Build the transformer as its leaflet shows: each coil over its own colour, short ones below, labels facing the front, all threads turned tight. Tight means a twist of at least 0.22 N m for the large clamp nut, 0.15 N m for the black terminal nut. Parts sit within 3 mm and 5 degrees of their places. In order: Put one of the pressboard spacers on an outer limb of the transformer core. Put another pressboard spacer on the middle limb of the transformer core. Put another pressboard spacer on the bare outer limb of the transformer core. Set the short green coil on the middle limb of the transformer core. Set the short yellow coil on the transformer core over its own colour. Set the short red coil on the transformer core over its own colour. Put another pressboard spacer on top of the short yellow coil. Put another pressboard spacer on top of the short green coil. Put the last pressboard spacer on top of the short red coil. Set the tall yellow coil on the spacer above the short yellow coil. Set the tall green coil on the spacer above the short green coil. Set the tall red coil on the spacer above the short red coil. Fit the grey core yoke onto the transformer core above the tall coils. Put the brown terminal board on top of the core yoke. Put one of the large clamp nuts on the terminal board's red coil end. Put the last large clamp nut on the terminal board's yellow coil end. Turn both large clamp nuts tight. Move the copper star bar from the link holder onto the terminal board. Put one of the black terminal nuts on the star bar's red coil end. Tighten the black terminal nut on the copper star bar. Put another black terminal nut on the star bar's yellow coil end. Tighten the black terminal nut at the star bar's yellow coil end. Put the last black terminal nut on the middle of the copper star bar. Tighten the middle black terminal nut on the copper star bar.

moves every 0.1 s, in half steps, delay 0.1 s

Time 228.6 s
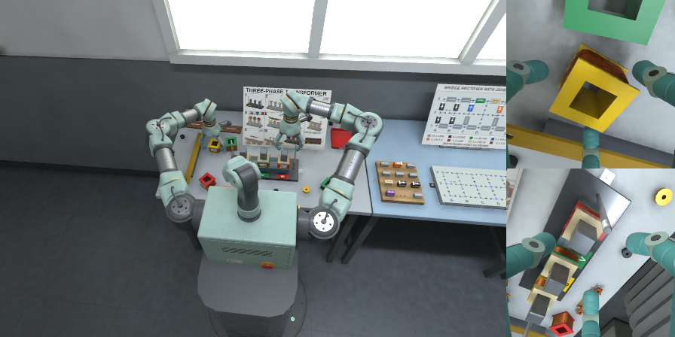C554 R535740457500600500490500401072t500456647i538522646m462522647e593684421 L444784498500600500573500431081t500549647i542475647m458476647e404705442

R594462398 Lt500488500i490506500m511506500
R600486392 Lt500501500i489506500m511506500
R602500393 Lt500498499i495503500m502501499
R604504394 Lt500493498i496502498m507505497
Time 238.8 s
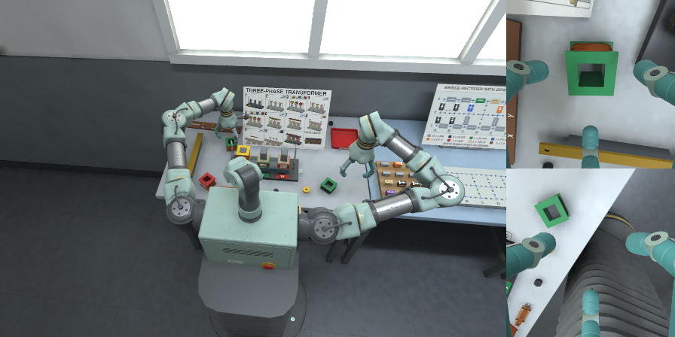C554 R592731414500600500490500401072t500456647i538522646m462522647e636691362 L465771500500600500558500419085t500551647i543475647m456474646e420698447

L499538497
L500554496
L499556497
L498546496
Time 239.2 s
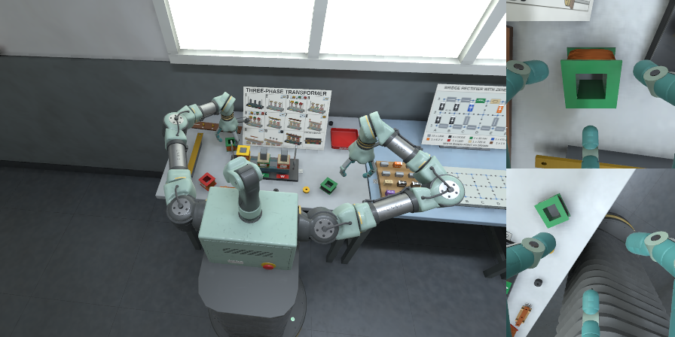C554 R592731414500600500490500401072t500456647i538522646m462522647e636691362 L466779500500600500558500418085t500551647i543475647m456474646e420702447

L498534496t500496500i497502500m504502500
L498516499t500488500i490506500m510506500
Lt500488500m510506500
Lt500488500i490506500m510506500
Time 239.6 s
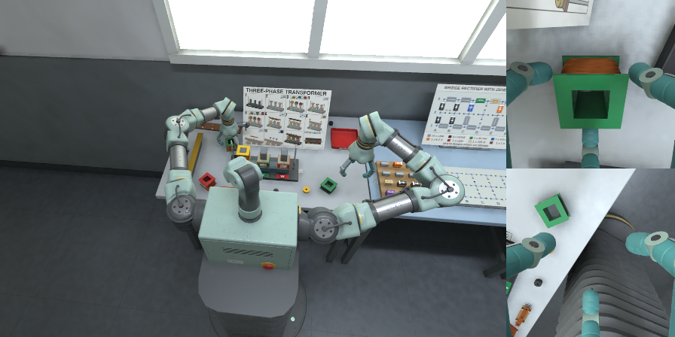C554 R592731414500600500490500401072t500456647i538522646m462522647e636691362 L465785500500600500558500418072t500544647i538478647m462478647e421706448

Lt500501500i489506500m510506500
Lt500499499i499501499
Lt500494498i493505497m504503498
L498498496t500486497i487508495m510505496
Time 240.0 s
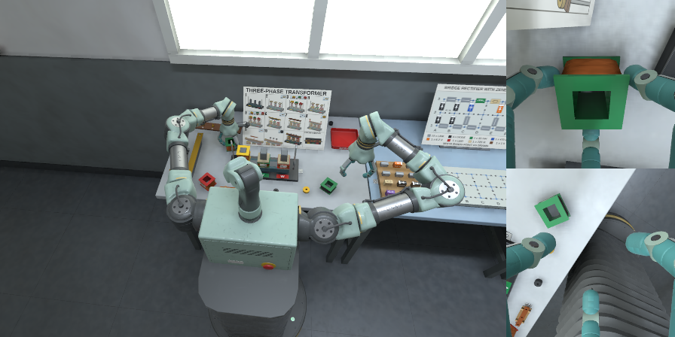C554 R592731414500600500490500401072t500456647i538522646m462522647e636691362 L465785500500600500558500418062t500542647i534480647m469482647e421706448

Lt500483496i482511494m514507494
hold
Li483512495
Lm513508496
Li484513495
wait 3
L499478497500496500500
L499456497500490500500
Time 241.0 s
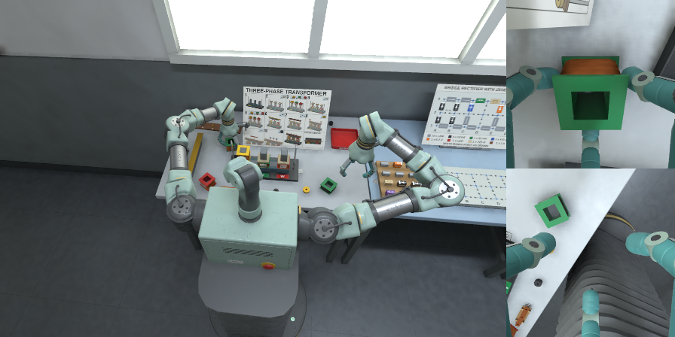C554 R592731414500600500490500401072t500456647i538522646m462522647e636691362 L465785500500600500558500418059t500539646i533480646m470482646e421707448

L503424495500480500500
L508400491500468500500i484514495
L522384485500454500500
L535384479500444500500
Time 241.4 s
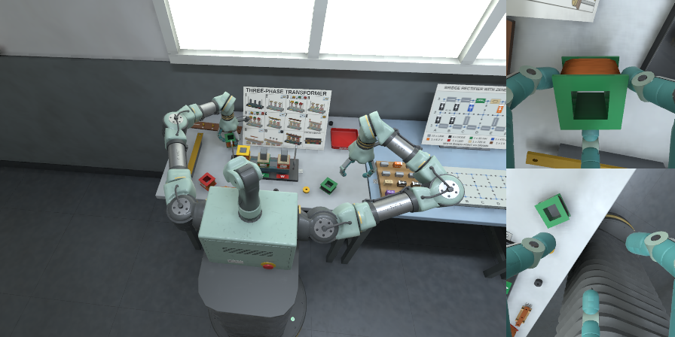C554 R592731414500600500490500401072t500456647i538522646m462522647e636691362 L466774499500600500567500426059t500539646i533480647m470482646e420700447

L555396469500436500500
L569412461500432500500e538460499
L579428451500430500500
L582438443500430500500
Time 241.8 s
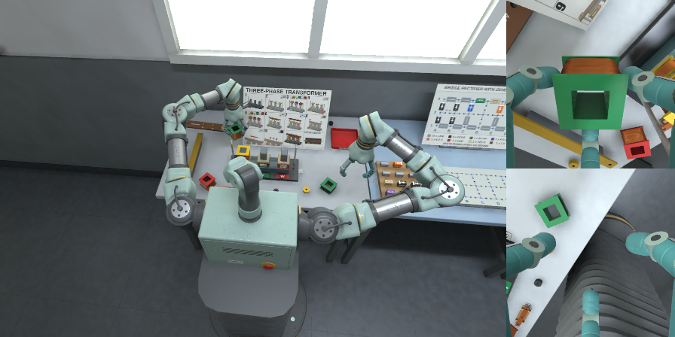C554 R592731414500600500490500401072t500456647i538522646m462522647e636691362 L475755495500600500590500457059t500539646i534480647m470482646e424689446

L579444432500430500500i484514494
L575446423501430498500
L572452412501434498500
L569460406498438499500
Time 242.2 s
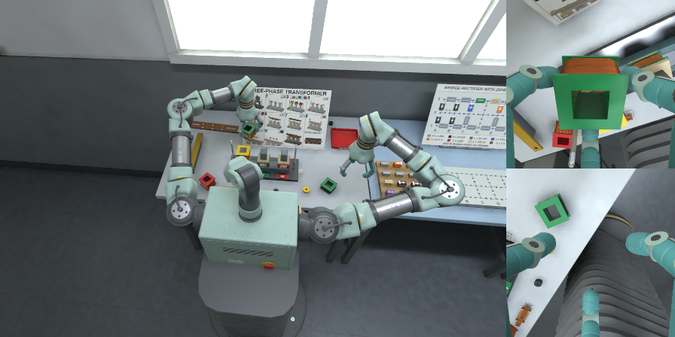C554 R592731414500600500490500401072t500456647i538522646m462522647e636690362 L491745483500600501600500501059t500539646i534480647m470482646e430683446

L563480407498450499500
L554500418498462499500
L538524443500478500500
L519536467500488500500
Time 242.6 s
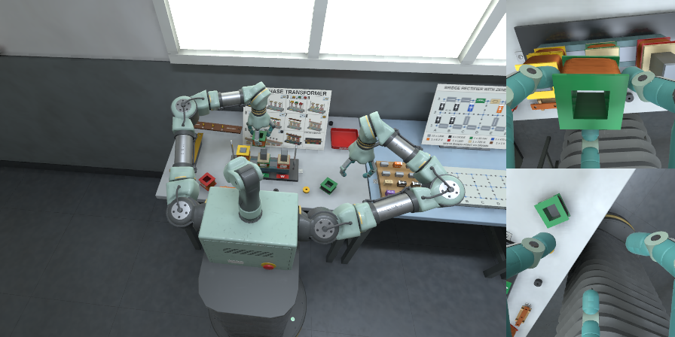C554 R592731414500600500490500401072t500456647i538522646m462522647e636690362 L503741467500600501594500534059t500539646i534480647m470482646e436681445

L505530487t500486497i484515494
L499512495
hold
hold
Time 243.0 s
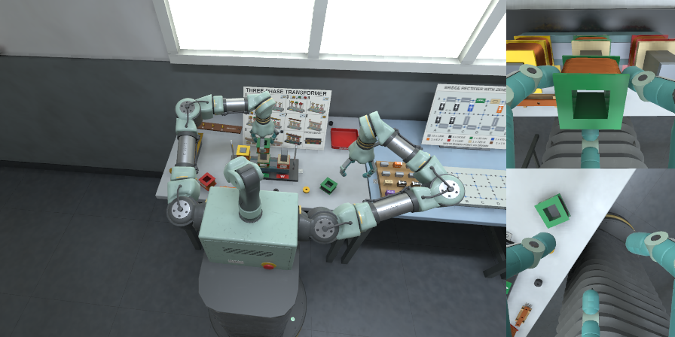C554 R592731414500600500490500401072t500456647i538522646m462522647e636690362 L506747463500600501592500539059t500540647i534481647m471483646e437684447

hold
L499504497501498498500
L498512496503496499500
L498518496
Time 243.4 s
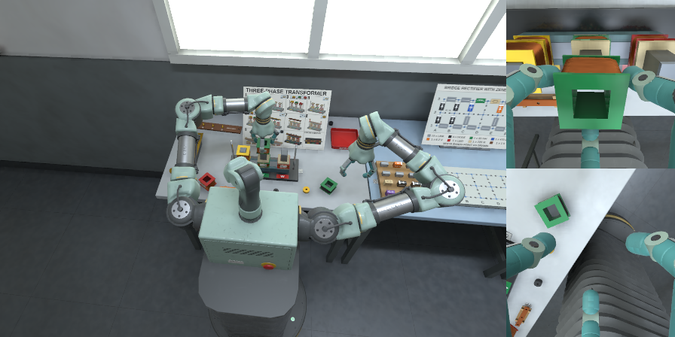C554 R592731414500600500490500401072t500456647i538522646m462522647e636690362 L506747463500600501592499539059t500540647i534481647m471483646e437685447

L498518496t500484496m511507496
L498526496
L498534496
L498540499501500498500
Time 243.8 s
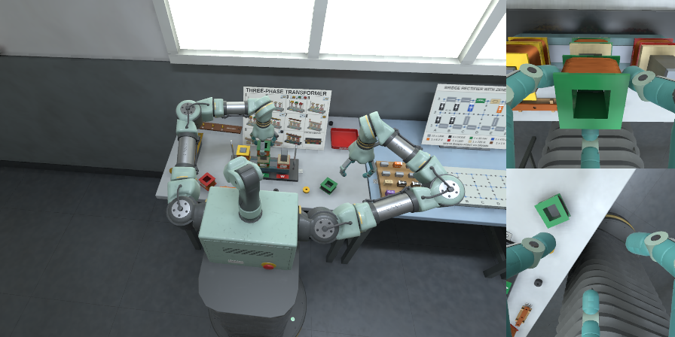C554 R592731414500600500490500401072t500456647i538522646m462522647e636690362 L506752463500600502592499540059t500540647i534481647m471483646e437688447

L498540499
L497532498
L498524496t500489498i487511496m508506498
L498512496t500496499i496504499m503502499
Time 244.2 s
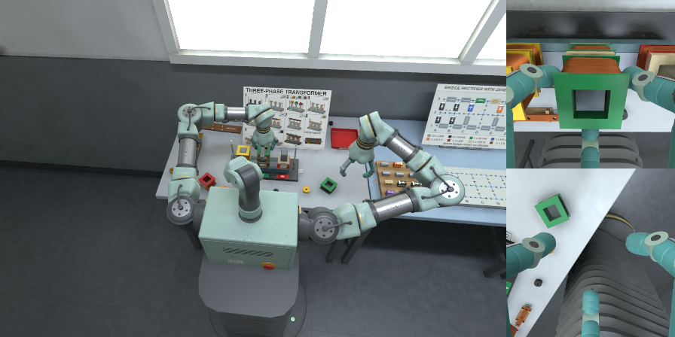C554 R592731414500600500490500401072t500456647i538522646m462522647e636690362 L506760463501600502592498540059t500540647i534481647m471483646e437693448

Lt500501500i501500500m499500500
Lt500502500i502499500m498499500
Lt500503500i503499500m497498500
Lt500504500i503498500m496498500
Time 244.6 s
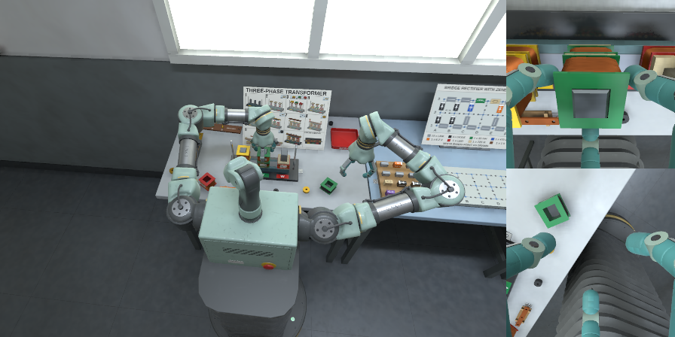C554 R592731414500600500490500401072t500456647i538522646m462522647e636690362 L506762463501600502592498540063t500542647i536480647m469482646e437694449

Lt500505500i504497500m492496500
Lt500502500m493496500
Li501498500
hold
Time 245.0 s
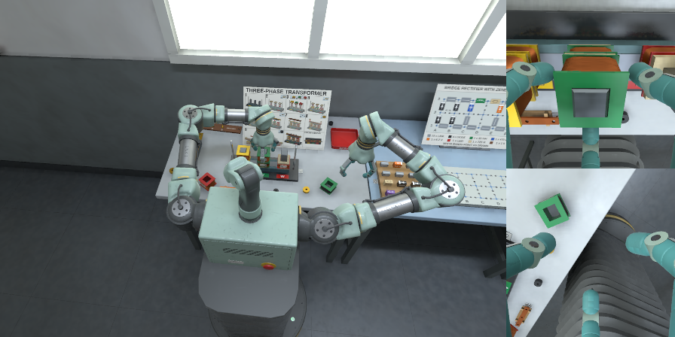C554 R592731414500600500490500401072t500456647i538522646m462522647e636690362 L506762463501600502592498540074t500547647i540478647m463479646e437694449

hold
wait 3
L498470499
L497442498t500504500i504498500m496498501
L489424491500498500500t500505500m495497501
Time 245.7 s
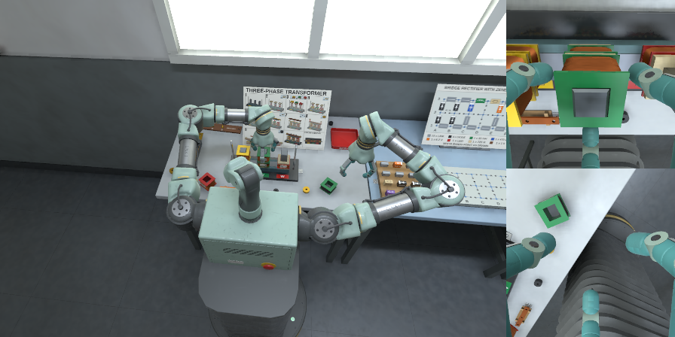C554 R592731414500600500490500401072t500456647i538522646m462522647e636690362 L506761463501600502592498540076t500546647i540477647m461477646e437694449

L475430479500496500500m496498500e477466491
L444450453498492499500
L412474433498486499500
L380498423497480501500
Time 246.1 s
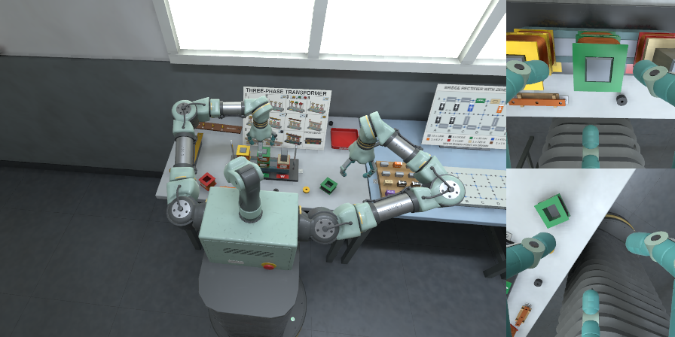C554 R592731414500600500490500401072t500456647i538522646m462522647e636690362 L502748459501600502591498542085t500551647i543475647m456475647e432686447

L366512429497476501500
L357522444497474501500
L353530458497472501500
L349536472497470501500
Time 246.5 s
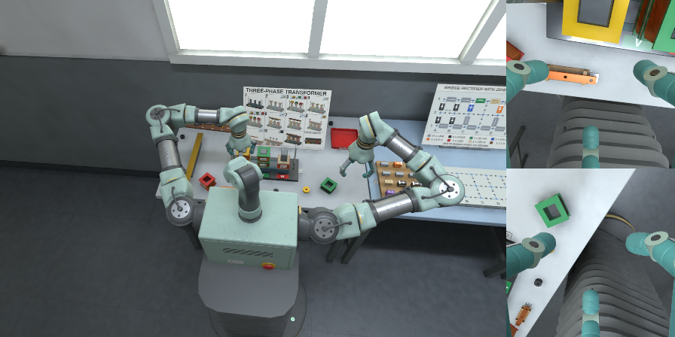C554 R592731414500600500490500401072t500456647i538522646m462522647e636690362 L479750447501600502584498555085t500551647i543475647m456475646e408688442

L349542481497472501500
L356556488497474501500
L372568490497478501500
L409574493499484502500
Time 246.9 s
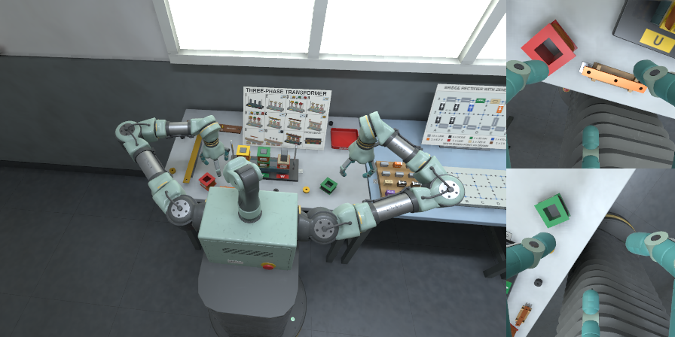C554 R592731414500600500490500401072t500456647i538522646m462522647e636690362 L451758443501600501572499569085t500551647i544475647m456475646e382695428

L447568495499490502500
L479544497
hold
L500502500
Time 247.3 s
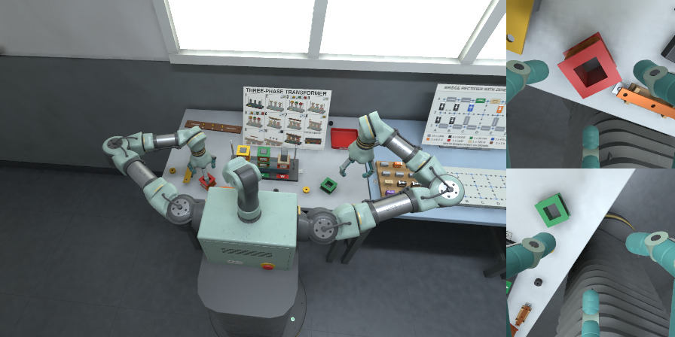C554 R592731414500600500490500401072t500456647i538522646m462522647e636690362 L439771442501600499567500575085t500551647i544475647m456475646e372703420

hold
hold
hold
hold
hold
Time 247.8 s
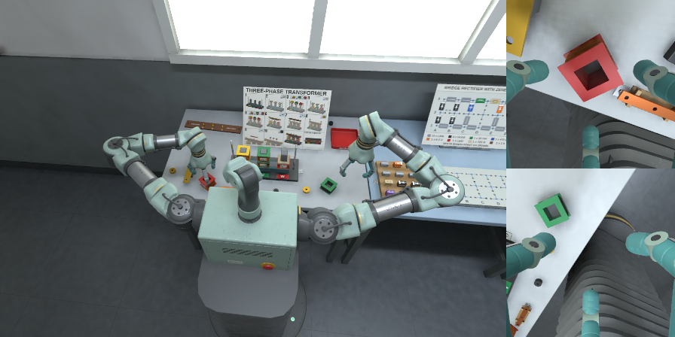C554 R592731414500600500490500401072t500456647i538522646m462522647e636690362 L439771442501600499567500575085t500551647i544475647m456475646e372704420

L501496498
hold
L501498498
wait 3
L499518497
L499538497502500501500
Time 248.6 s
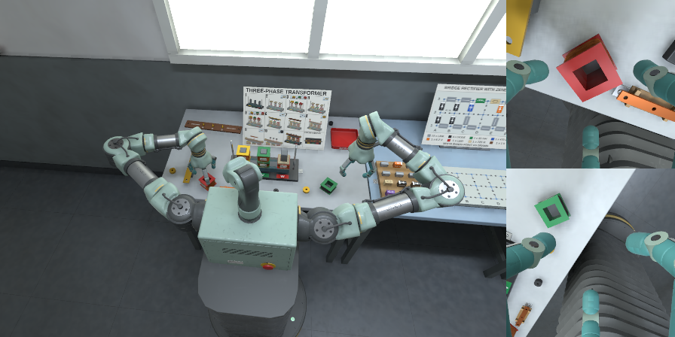C554 R592731414500600500490500401072t500456647i538522646m462522647e636690362 L439771442501600500567500575085t500551647i544475647m456475646e373704420

L499554497
L499556497
L499546497
L500532500t500496500i497502500m504502500
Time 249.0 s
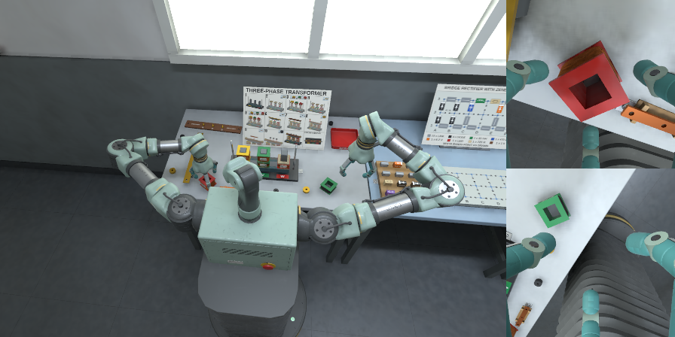C554 R592731414500600500490500401072t500456647i538522646m462522647e636690362 L439781442500600500567500575085t500551647i544475647m456475646e373708421

L500516500t500488500i490506500m511506500
Lt500488500
L499500497t500488500i489506500m510506500
Lt500487500i489506500m499500500
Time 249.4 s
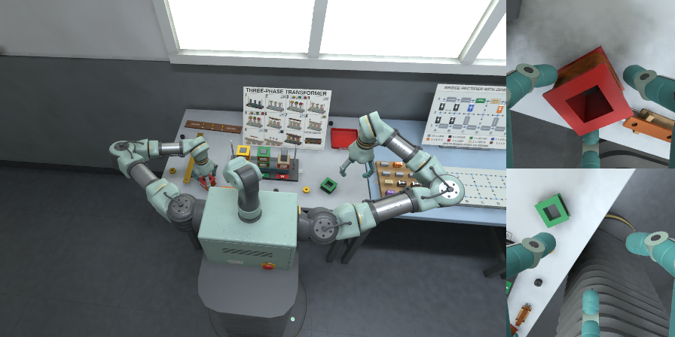C554 R592731414500600500490500401072t500456647i538522646m462522647e636690362 L439785442500600500567500575065t500540647i536480647m464479647e374711421

Lt500499499i497501499m503501499
Lt500497498i492504497m509505498
Lt500493497i486508495m517509496
Lt500489497i482510494m519510495
hold
Li482508495m517508495
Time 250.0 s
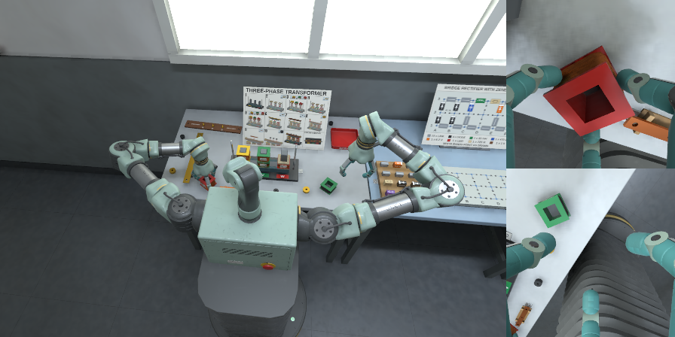C554 R592731414500600500490500401072t500456647i538522646m462522647e636690362 L439785442500600500567500575058t500534646i534482647m465481646e374711421

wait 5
L499476497
L501450498500498500500
L507412500500494500500
L513384501500490500500
L533364503500486500500e522428518
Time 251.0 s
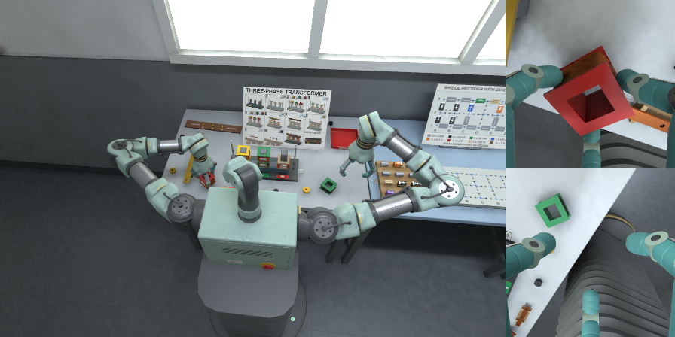C554 R592731414500600500490500401072t500456647i538522646m462522647e636690362 L439777442500600500565500576058t500534646i534482647m465481646e373707421

L555362509500482500500e547420534
L586378515500478500500
L612404519500476500500i482507495m518508495
L633438522500474500500
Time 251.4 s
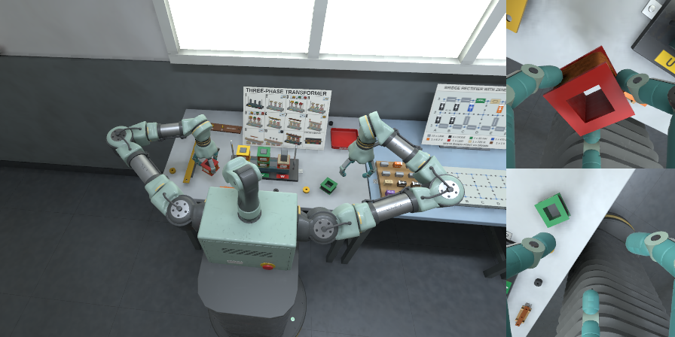C554 R592731414500600500490500401072t500456647i538522646m462522647e636690362 L449754444500600500557500582058t500534646i533482647m465481646e381694426

L645464524500472500500
L650478525500472500500
L650482525500472500500
L649482526501472498500
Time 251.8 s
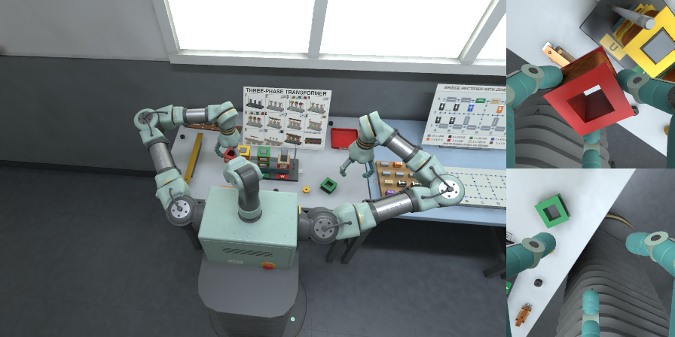C554 R592731414500600500490500401072t500456647i538522646m462522647e636690362 L475745449500600500541500591058t500534646i533482647m465481646e405688440

L649478527501472498500
L648474528501474498500
L646474527503476499500
L639484528503480499500
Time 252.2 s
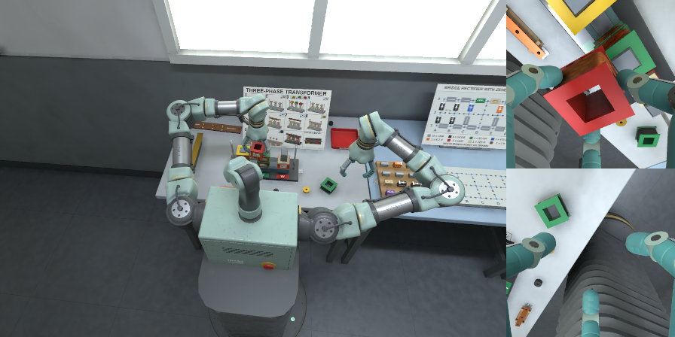C554 R592731414500600500490500401072t500456647i538522646m462522647e636690362 L503742455500600499525501597058t500534646i533482647m465481646e434686447

L625500524503484499500
L588520519501488498500
L551536511
L518528506501496498500i482506495m518507495
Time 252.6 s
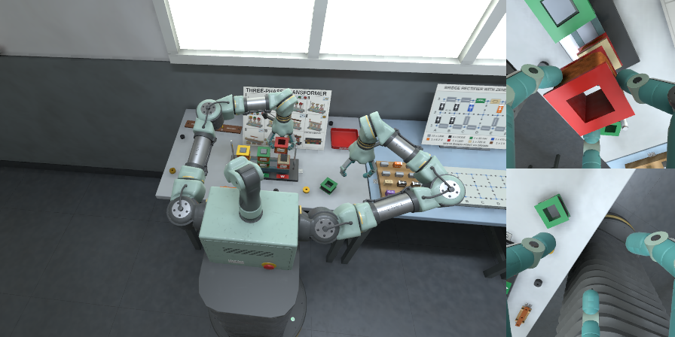C554 R593731414500600500490500401072t500456647i538522646m462522647e636690362 L528742459499600500513501599058t500534646i533482647m465481646e458686445

L501512503
hold
hold
hold
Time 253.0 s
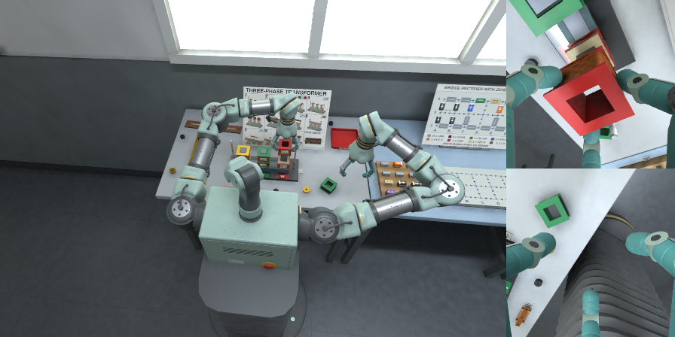C554 R592731414500600500490500401072t500456647i538522646m462522647e636690362 L530747460500600500512500599058t500534646i533482647m465481646e461689445

L499494497501500498500
hold
L497500498
L494508499503502499500
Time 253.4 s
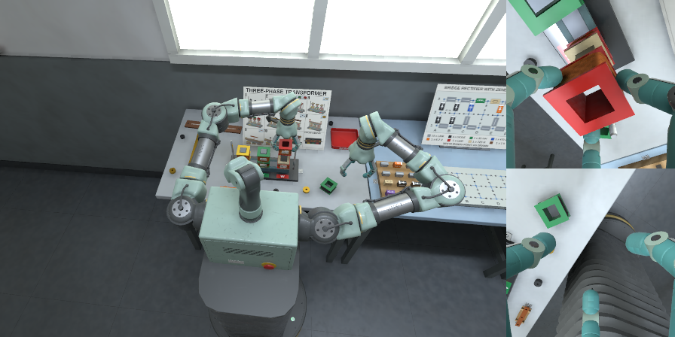C554 R592731414500600500490500401072t500456647i538522646m462522647e636690362 L530747460500600500512500599058t500534646i533482647m465481646e461689445

L494514499
L495516497
L498522496
L498530496
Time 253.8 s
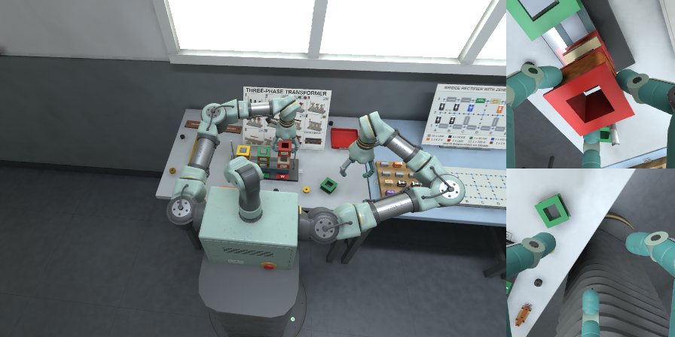C554 R592731414500600500490500401072t500456647i538522646m462522647e636690362 L530750460500600501512499599058t500534646i533482647m465481646e460691446

L497538498
L498540499
L498536499
L497528498
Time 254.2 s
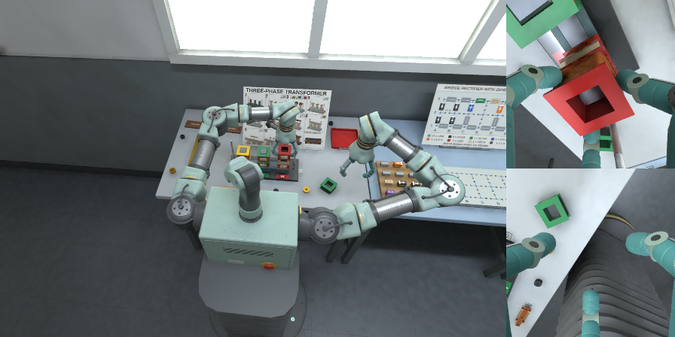C554 R592731414500600500490500401072t500456647i538522646m462522647e636690362 L530757460500600501512499599058t500534646i533482647m465481646e460696447

L497518498t500495499i491503498m510503498
Lt500501500i500501500m501500500
Lt500502500i501499500m499499500
Lt500503500i502499500m498499500
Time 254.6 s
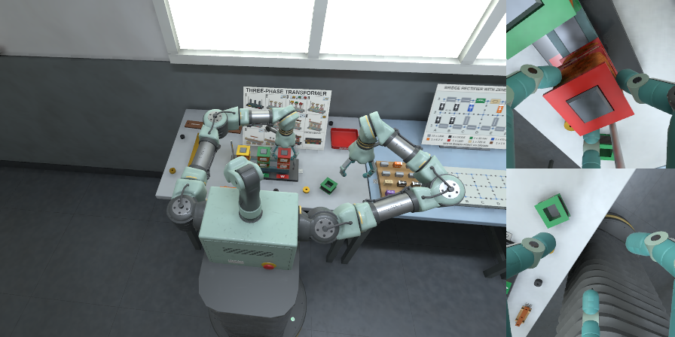C554 R592731414500600500490500401072t500456647i538522646m462522647e636690362 L530762460500600501512499599060t500535646i534481647m465481647e460699447

Lt500503500i502498500m497499500
Lt500509500i506496500m494496500
Li505496500m495496500
Li503498500m499498500
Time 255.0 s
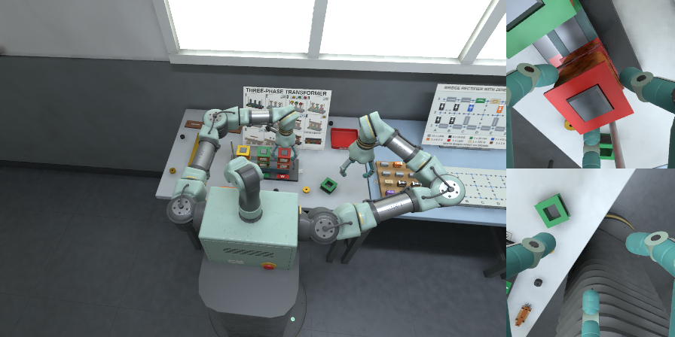C554 R592731414500600500490500401072t500456647i538522646m462522647e636690362 L530761460501600501512499599068t500539646i537479647m461479647e460699447

hold
Lt500501500
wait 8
L495478497
L495456497
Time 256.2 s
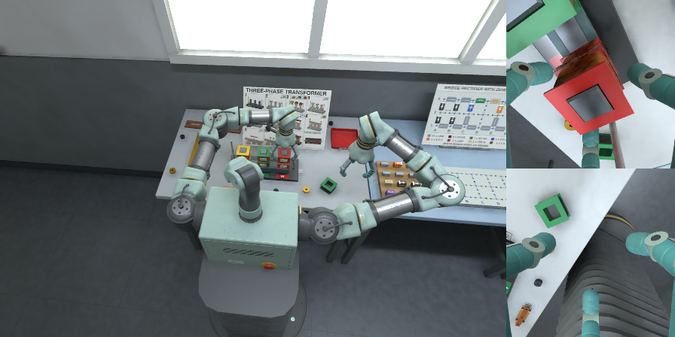C554 R592731414500600500490500401072t500456647i538522646m462522647e636690362 L530761460500600501512499599076t500545646i540477647m460477647e460699447

L497424498
L498404496
L498388496
L498388496498500499500
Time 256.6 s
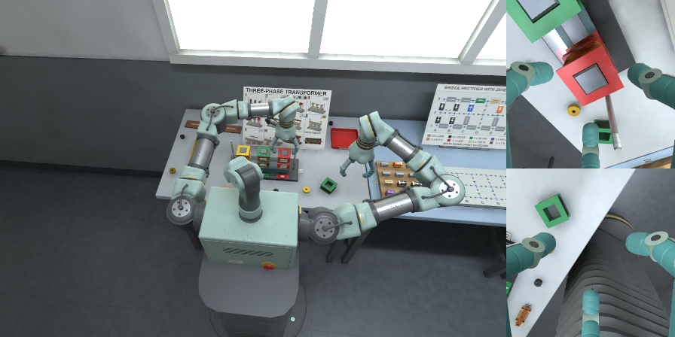C554 R592731414500600500490500401072t500456647i538522646m462522647e636690362 L529747460501600501512499599076t500545646i540477647m460477647e460691446

L498408496e512450484
L497432498
L498462499
hold
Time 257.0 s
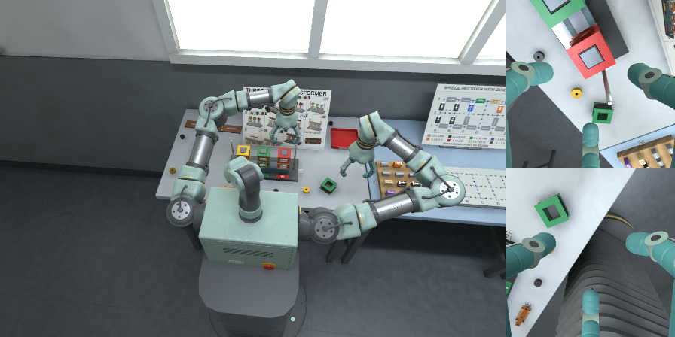C554 R592731414500600500490500401072t500456647i538522646m462522647e636690362 L529732460501600501513499599076t500545646i540477647m460477647e460680443

hold
hold
B501501504
B502505514
B504511528
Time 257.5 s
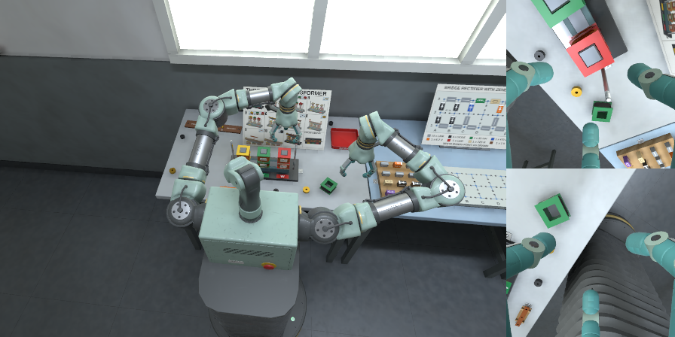C554 R592731414500600500490500400072t500456647i538522646m462522647e636690363 L529731460501600501512499599076t500545646i540477647m460477647e460679443

B505517542
B507522554
L491498499 B508526563
B509529569
